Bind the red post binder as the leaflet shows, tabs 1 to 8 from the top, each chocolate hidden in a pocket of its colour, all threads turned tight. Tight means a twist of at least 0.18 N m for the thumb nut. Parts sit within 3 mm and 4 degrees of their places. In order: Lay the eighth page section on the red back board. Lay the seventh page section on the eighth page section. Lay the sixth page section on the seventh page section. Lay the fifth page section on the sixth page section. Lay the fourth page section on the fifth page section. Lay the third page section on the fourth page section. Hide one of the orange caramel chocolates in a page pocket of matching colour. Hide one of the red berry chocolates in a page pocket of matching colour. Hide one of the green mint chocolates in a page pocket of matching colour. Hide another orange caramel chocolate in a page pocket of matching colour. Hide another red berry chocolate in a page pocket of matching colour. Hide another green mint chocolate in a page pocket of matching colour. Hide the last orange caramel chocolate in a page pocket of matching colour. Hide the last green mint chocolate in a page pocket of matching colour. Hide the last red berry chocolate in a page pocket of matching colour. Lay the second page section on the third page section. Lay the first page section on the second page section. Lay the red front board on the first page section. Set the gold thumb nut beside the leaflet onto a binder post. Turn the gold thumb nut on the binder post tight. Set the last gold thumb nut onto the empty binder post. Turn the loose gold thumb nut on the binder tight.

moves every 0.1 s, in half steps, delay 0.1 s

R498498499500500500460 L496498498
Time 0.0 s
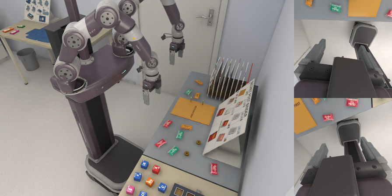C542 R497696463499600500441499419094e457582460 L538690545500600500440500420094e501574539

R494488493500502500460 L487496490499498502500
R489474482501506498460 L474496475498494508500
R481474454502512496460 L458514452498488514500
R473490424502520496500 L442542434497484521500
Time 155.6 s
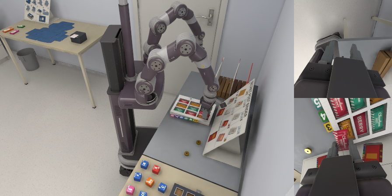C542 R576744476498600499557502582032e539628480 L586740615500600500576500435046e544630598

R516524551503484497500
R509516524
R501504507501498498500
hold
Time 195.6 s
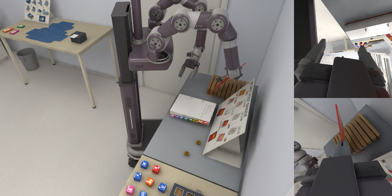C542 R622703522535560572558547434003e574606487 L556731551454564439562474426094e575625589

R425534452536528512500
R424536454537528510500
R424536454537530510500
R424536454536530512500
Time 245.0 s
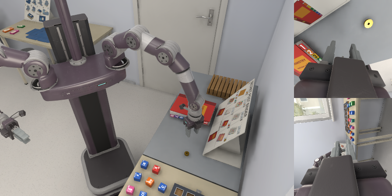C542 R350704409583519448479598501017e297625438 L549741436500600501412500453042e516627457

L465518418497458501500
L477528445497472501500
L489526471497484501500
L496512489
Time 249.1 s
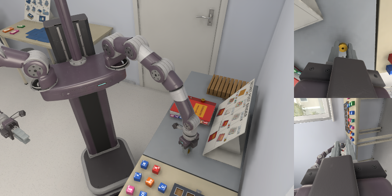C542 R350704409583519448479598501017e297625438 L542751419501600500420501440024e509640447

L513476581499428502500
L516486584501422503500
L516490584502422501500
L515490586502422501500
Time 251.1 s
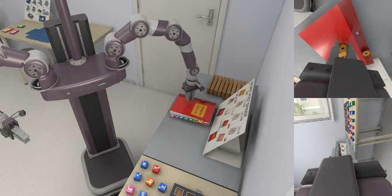C542 R350704409583519448479598501017e297625438 L558740511500600500589500545024e525621506

L509508557502446501500
L508514539501464498500
L502512519501482498500
hold
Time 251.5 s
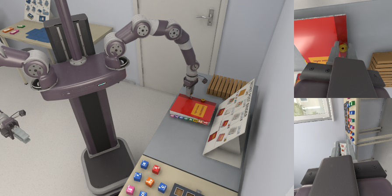C542 R350704409583519448479598501017e297625438 L560742522500600500569500573024e525625514

hold
hold
hold
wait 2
L501498498
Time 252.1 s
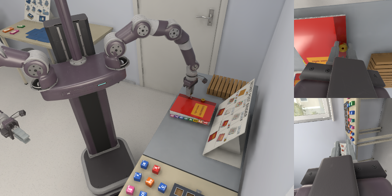C542 R350704409583519448479598501017e297625438 L560742523500600500567500574024e525625515

hold
hold
hold
L505504494
L510508487
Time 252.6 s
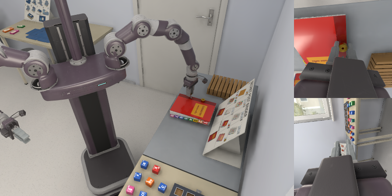C542 R350704409583519448479598501017e297625438 L560742523500600500567500574024e525625515

L510508487
L509508491
L504506495
hold
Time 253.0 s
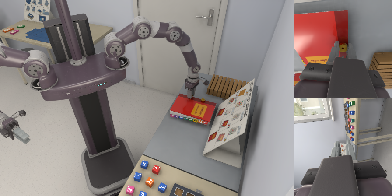C542 R350704409583519448479598501017e297625438 L562744520500600500567500574024e526628513

hold
hold
L499498502
hold
L500502500
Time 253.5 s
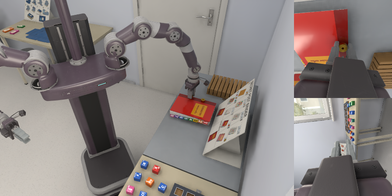C542 R350704409583519448479598501017e297625438 L562745520500600500567500574024e526628513

L500506500
L500508500
hold
hold
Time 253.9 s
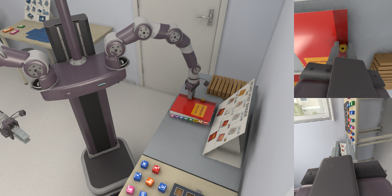C542 R350704409583519448479598501017e297625438 L562746520500600500567500574024e526630513

L499500497500546500500
L501500498500592500500
L498500499500608500500
L498500499500610500500
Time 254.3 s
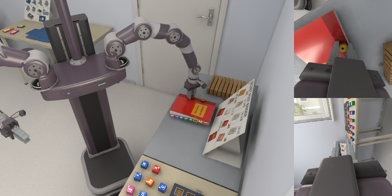C542 R350704409583519448479598501017e297625438 L562746520500600500593500538023e526630513

L498500499500610500500
L498500499500610500500
L498500499500610500500
L498500499500608500500
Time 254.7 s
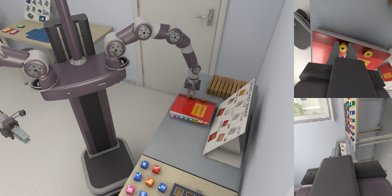C542 R350704409583519448479598501017e297625438 L562746520500600500590500456023e526630513

L498500499501608498500
L498500499501610498500
L498500499500608500500
L498500499500608500500
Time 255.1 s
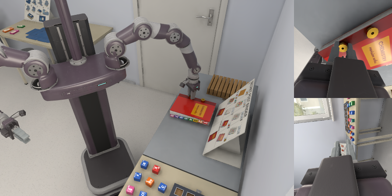C542 R350704409583519448479598501017e297625438 L562746520500600500528500404023e526630513

L498500499500610500500
L498500499500610500500
L498500499500610500500
L498500499500610500500
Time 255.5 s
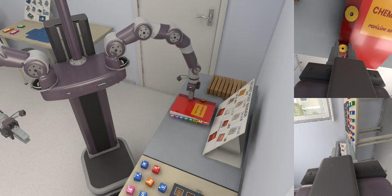C542 R350704409583519448479598501017e297625438 L562746520500600500448500415023e526630513

L498500499501610498500
L498500499501610498500
L498500499500610500500
L500500500501610498500
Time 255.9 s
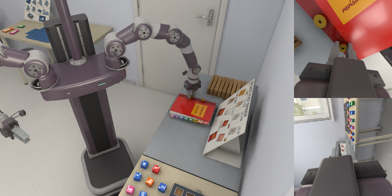C542 R350704409583519448479598501017e297625438 L562746520500600500404500472023e526630513

L500500500501608498500
L500500500500608500500
L500500500500608500500
L500500500501600498500
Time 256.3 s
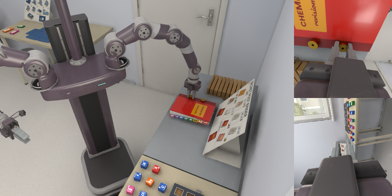C542 R350704409583519448479598501017e297625438 L562746520500600500421500561023e526630513

L500500500501562498500
L500500500500522500500
L500500500500504500500
hold
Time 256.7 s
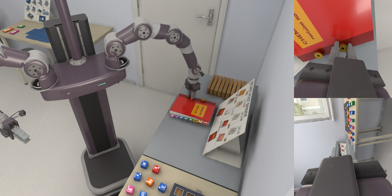C542 R350704409583519448479598501017e297625438 L562746520500600500450500586023e526630513

L500500500500492500513
L500500500500452500500
L500500500500408500500
L500500500500390500500
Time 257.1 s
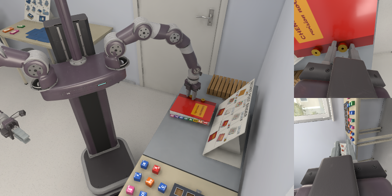C542 R350704409583519448479598501017e297625438 L562746520500600500430500571036e526630513

L500498500500386500500
L500498500500388500500
L501498498500388500500
L499500497500388500500
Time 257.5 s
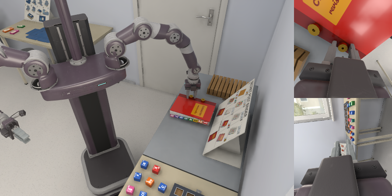C542 R350704409583519448479598501017e297625438 L562746520500600500400500493036e526630513

L500500500500388500500
L500498500500386500500
L500498500500386500500
L498498499500386500500
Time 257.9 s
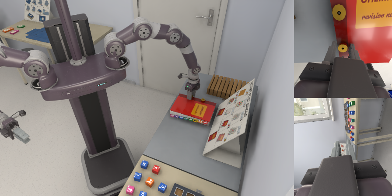C542 R350704409583519448479598501017e297625438 L562746520500600500441500419036e526630513

L500498500500388500500
L500500500500386500500
L500500500500388500500
L501498498498386499500
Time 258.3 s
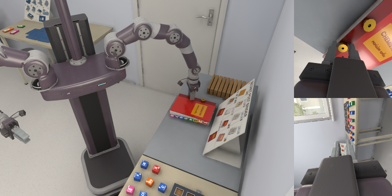C542 R350704409583519448479598501017e297625438 L562747520500600501523501403036e526630513

L501498498498388499500
L498500499500386500500
L498500499500386500500
L500498500500388500500
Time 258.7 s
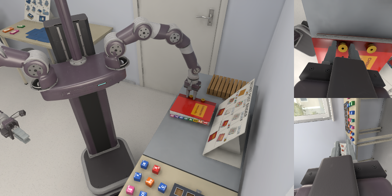C542 R350704409583519448479598501017e297625438 L562747520500600500589500455036e526630513

L500498500500390500500
L500498500498386499500
L498500499498388499500
L500500500500388500500
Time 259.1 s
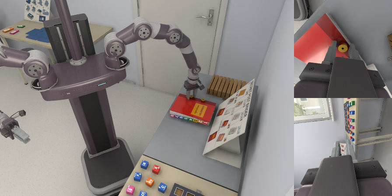C542 R350704409583519448479598501017e297625438 L562746520500600500593500538036e526630513

L500498500500388500500
L501498498500388500500
L498500499500394500500
L500498500500436500500
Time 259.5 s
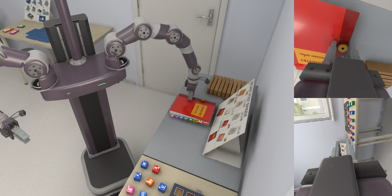C542 R350704409583519448479598501017e297625438 L562746520500600500541500591036e526630513

L500498500
L500498500500498500500
hold
L500500500500508500480
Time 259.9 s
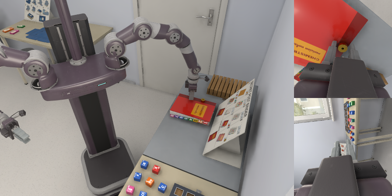C542 R350704409583519448479598501017e297625438 L562746520500600500514500599036e526630513

L500500500500548500500
L498500499500590500500
L498500499500610500500
L498500499500614500492
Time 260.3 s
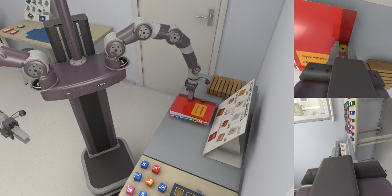C542 R350704409583519448479598501017e297625438 L562746520500600500556500583023e526630513

L498500499500614500500
L498500499500612500500
L498500499500612500500
L498500499501614498500
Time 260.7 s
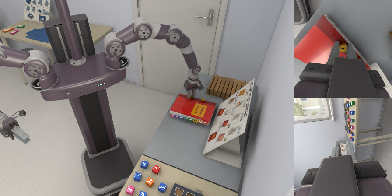C542 R350704409583519448479598501017e297625438 L562746520500600500599500510023e526630513

L498500499501612498500
L500500500500612500500
L500500500500612500500
L500500500500612500500
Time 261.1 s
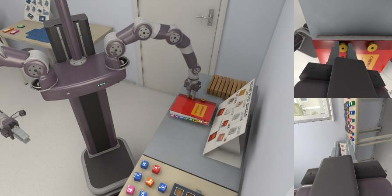C542 R350704409583519448479598501017e297625438 L562747520500600500579500439023e526630513

L498500499500612500500
L498500499500612500500
L498500499500612500500
L498500499500614500500
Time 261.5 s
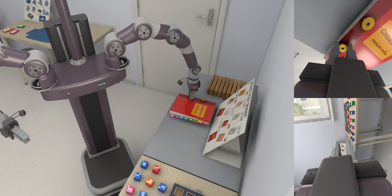C542 R350704409583519448479598501017e297625438 L562747520500600500495500400023e526630513

L498500499500614500500
L498500499500612500500
L498500499500612500500
L498500499500614500500
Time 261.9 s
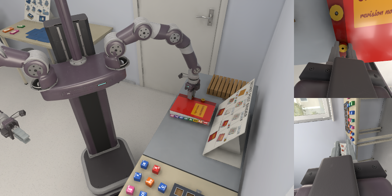C542 R350704409583519448479598501017e297625438 L562747520500600500420500439023e526630513

L498500499500612500500
L498500499500612500500
L498500499498612499500
L498500499498612499500
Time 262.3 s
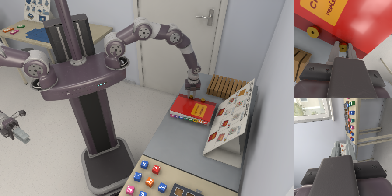C542 R350704409583519448479598501017e297625438 L562747520500600500402500521023e526630513

L498500499500614500500
L498500499501606498500
L498500499501564498500
L498500499500522500500
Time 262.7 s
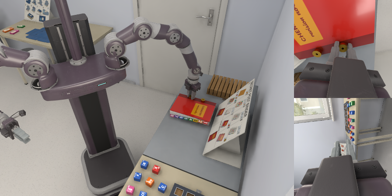C542 R350704409583519448479598501017e297625438 L562747520500600500446500584023e526630513

hold
hold
L498500499500450500513
L498500499500402500500
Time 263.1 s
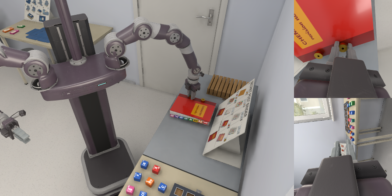C542 R350704409583519448479598501017e297625438 L562747520500600500446500584023e526630513

L498500499500386500500
L498500499500386500500
L500500500500384500500
L503498499500386500500
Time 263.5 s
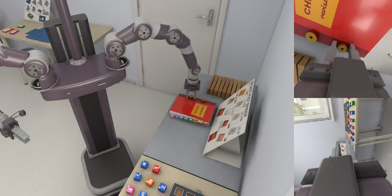C542 R350704409583519448479598501017e297625438 L562747520500600500401500515036e526631513

L501496498500386500500
L500498500500386500500
L500498500500388500500
L500498500500388500500
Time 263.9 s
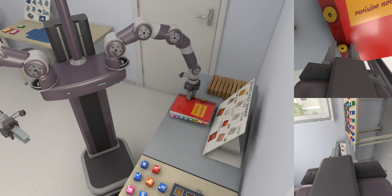C542 R350704409583519448479598501017e297625438 L562747520500600500425500434036e526630513

L500498500500388500500
L500498500500386500500
L500498500500388500500
L500500500500388500500
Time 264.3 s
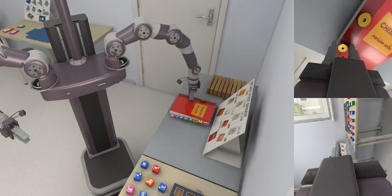C542 R350704409583519448479598501017e297625438 L562746520500600500501500400036e526630513

L501500498500386500500
L499498497500388500500
L498498499500388500500
L500498500500386500500
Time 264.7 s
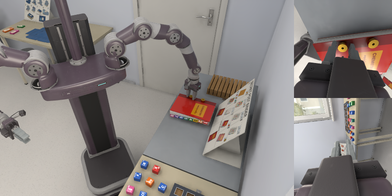C542 R350704409583519448479598501017e297625438 L562747520500600500577500436036e526630513

L500498500500386500500
L500500500500388500500
L500500500500388500500
L498498499500388500500
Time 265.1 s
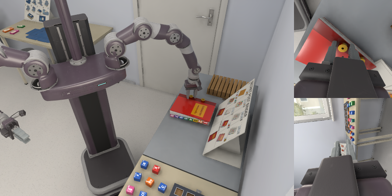C542 R350704409583519448479598501017e297625438 L562747520500600500598500518036e526631513

L498498499501388498500
L500498500501386498500
L501498498500388500500
L500498500500396500500
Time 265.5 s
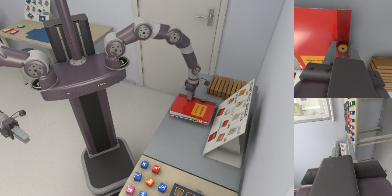C542 R350704409583519448479598501017e297625438 L562746520500600500550500587036e526630513

L500500500500436500500
hold
L500498500500496500500
L498498499500500500500
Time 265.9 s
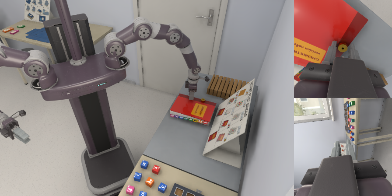C542 R350704409583519448479598501017e297625438 L562746520500600500513500599036e526630513

L498498499500510500480
L500500500500548500500
L500500500500590500500
L501500498500610500500
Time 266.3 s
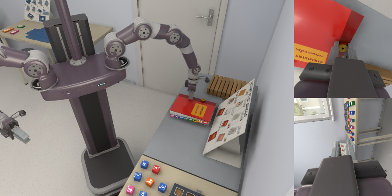C542 R350704409583519448479598501017e297625438 L562746520500600500537500593025e526630513

L501500498500614500500
L501500498500612500500
L501500498500612500500
L501500498500612500500
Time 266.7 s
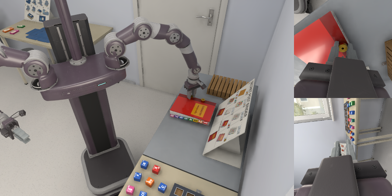C542 R350704409583519448479598501017e297625438 L562746521500600500595500532025e526630513

L499500497500614500500
L499500497500614500500
L499500497498614499500
L498500499498614499500
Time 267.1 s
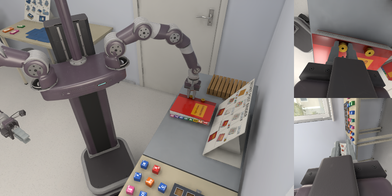C542 R350704409583519448479598501017e297625438 L562746521500600500586500449025e526630513

L498500499500614500500
L498500499501612498500
L498500499500612500500
L498500499500612500500
